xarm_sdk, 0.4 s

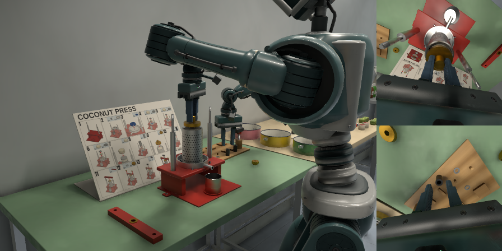R 394 -412 68, 0 0 -100, 77 64 0, 30. L 414 -76 244, 0 0 -100, 9 100 0, 21. Base. Camera -38 929 485, 41 -88 -24, -91 -42 0
right.set_servo_cartesian([393.9, -411.9, 68.2, -179.9, 0.0, 129.8])
right.set_gripper_position(231)
left.set_servo_cartesian([414.4, -76.0, 244.4, 180.0, 0.2, 174.6])
left.set_gripper_position(164)
base.move(0.0, 0.0, 0.0)

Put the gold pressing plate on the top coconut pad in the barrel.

right.set_servo_cartesian([393.9, -411.8, 68.3, -179.9, 0.0, 129.8])
left.set_servo_cartesian([414.5, -75.8, 229.1, 180.0, 0.2, 174.6])
left.set_gripper_position(101)
base.move(-0.1, 0.1, 0.0)
